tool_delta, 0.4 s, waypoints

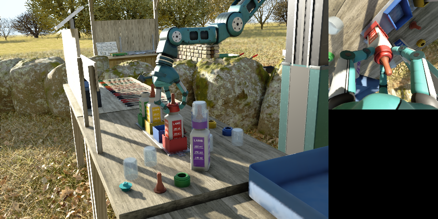R 18 280 1087, 20 96 17, 73 -26 63, 43, tips 0 -31 152, 26 15 151, -25 14 151. Base. Camera 1250, -1 26 97, 100 5 0

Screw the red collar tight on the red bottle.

R500499500501503491506t500497500i502501500m497502500 B500500500
